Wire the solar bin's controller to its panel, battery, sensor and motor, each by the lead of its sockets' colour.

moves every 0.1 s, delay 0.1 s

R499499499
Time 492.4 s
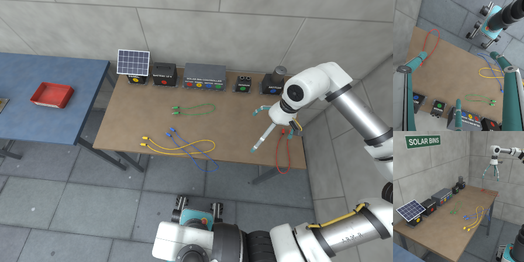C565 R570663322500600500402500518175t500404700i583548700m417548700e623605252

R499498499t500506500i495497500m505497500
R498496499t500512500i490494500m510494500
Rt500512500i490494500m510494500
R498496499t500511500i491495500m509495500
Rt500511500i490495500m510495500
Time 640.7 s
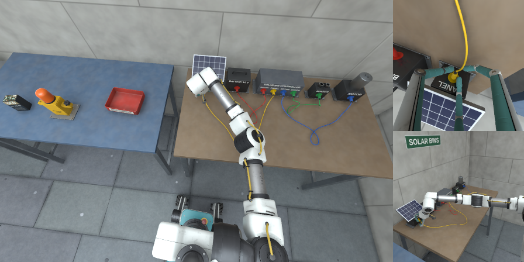C565 R514724425519582555406500533026t500480700i518510700m485511699e553667313

Rm497498501
R500498499m497499501
hold
Rm497500500
R499498499
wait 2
Rt500501500i499499500m499500501
R499497499
Ri499499500m499501501
hold
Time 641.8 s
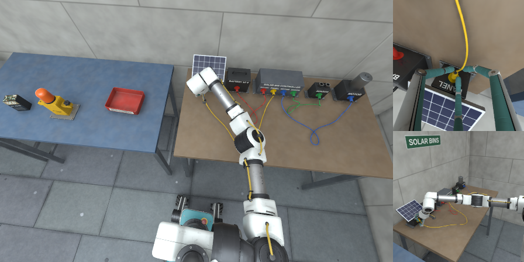C565 R514723425520581555406500533025t500481700i517510700m484508700e554667313

R498495497t500499500m497502500
R497491493
R495483488i500501500
R493474482
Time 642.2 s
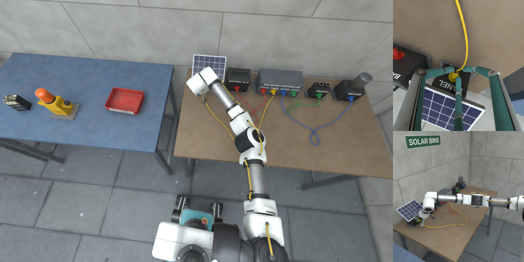C565 R514723425519582555406500533025t500481700i516509700m484509700e554666313

R492465475t500495500i505503500m496502500
R492459469t500490500i509505500m492504500
R494455465
R494452462m496503500
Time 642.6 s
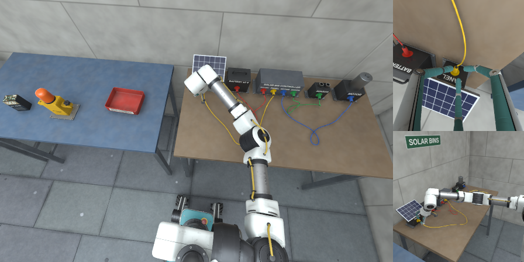C565 R512714419519581555406500533032t500477700i519511700m480511700e559664313

R494451460499500500500
R495450460i501500500
R495454462
R496461468
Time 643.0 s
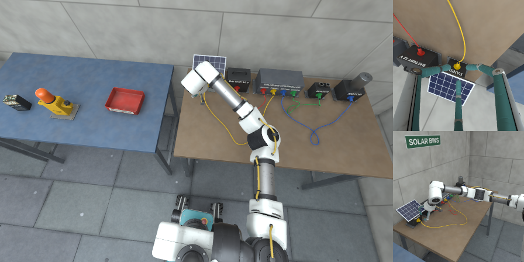C565 R510697405519581555406500533046t500470700i525515700m475515700e566658313

R496472476
R497483486
hold
hold
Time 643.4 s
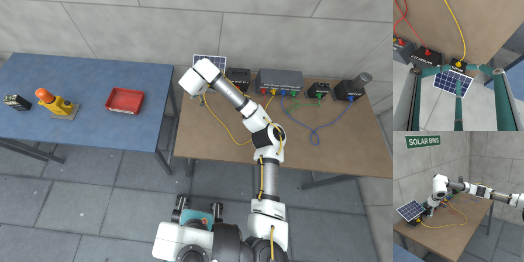C565 R509687397519582555406500533046t500470700i525515700m475515700e568654312

hold
hold
hold
hold
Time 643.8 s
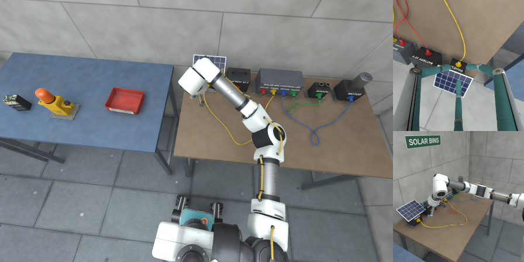C565 R509686396519582554406500533046t500470700i525515700m475515700e568653312

hold
hold
hold
hold
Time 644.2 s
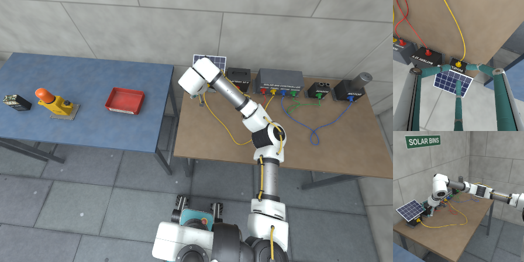C565 R509686396519582554406500533046t500470700i525515700m475515700e568653312

done
